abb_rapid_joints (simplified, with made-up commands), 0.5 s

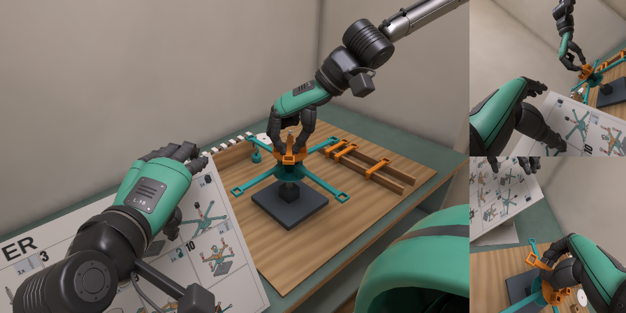R joints 138 36 -121 121 88 -37 44, 438 12 228, 5 5 -100, 70 71 7, 6, tips 15 37 124, 24 58 125, 6 58 125, -10 42 56, -22 42 51. L joints -5 40 37 134 101 -67 -46, 405 250 266, 54 -39 -74, -34 70 -62, 96, tips 15 12 123, 21 -106 124, 4 -106 125, -13 -107 122, -28 -104 102. Torso joints 254. Base. Camera 75 360 565, 70 -43 -57, -57 -82 -9
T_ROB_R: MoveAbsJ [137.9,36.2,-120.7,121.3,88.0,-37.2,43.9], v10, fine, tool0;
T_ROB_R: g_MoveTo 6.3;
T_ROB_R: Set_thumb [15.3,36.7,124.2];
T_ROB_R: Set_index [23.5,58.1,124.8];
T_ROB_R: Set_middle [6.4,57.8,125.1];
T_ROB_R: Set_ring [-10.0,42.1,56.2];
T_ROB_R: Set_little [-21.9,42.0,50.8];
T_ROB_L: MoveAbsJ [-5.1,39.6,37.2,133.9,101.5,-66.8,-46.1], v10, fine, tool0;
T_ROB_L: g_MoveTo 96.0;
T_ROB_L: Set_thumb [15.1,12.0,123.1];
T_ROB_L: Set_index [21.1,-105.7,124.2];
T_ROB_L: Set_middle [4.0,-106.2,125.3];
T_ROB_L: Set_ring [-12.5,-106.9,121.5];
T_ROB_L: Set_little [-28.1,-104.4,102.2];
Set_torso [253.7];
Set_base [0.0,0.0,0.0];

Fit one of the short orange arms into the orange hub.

T_ROB_R: MoveAbsJ [137.5,35.2,-122.1,120.9,87.6,-35.8,44.2], v20, fine, tool0;
T_ROB_R: g_MoveTo 0.0;
T_ROB_R: Set_thumb [18.1,62.2,113.2];
T_ROB_R: Set_index [22.0,47.0,120.9];
T_ROB_R: Set_middle [5.5,45.6,119.4];
T_ROB_R: Set_ring [-10.5,41.5,56.9];
T_ROB_R: Set_little [-21.5,42.0,50.7];
T_ROB_L: MoveAbsJ [-5.1,39.6,37.1,133.8,101.4,-66.7,-46.2], v10, fine, tool0;
Set_base [-0.1,0.1,0.0];
